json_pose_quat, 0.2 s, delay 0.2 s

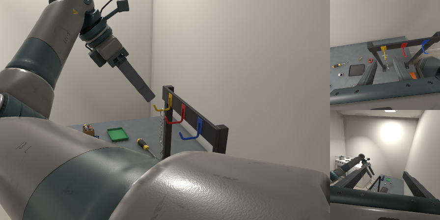R 476 123 1634, 57 82 -7, 82 -57 0, 128. L 649 586 1333, 40 -48 -78, -77 -64 -1, 56. Camera 18 326 1551, 89 29 -36, 32 -95 4
{"right": {"position": [0.476, 0.123, 1.634], "rotation": [0.316, -0.650, -0.338, -0.603], "gripper": 0.128}, "left": {"position": [0.649, 0.586, 1.333], "rotation": [0.138, 0.854, -0.403, 0.298], "gripper": 0.056}}

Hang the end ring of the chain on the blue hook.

{"right": {"position": [0.474, 0.124, 1.634], "rotation": [0.316, -0.649, -0.339, -0.604]}, "left": {"position": [0.649, 0.585, 1.331], "rotation": [0.140, 0.856, -0.404, 0.292]}}
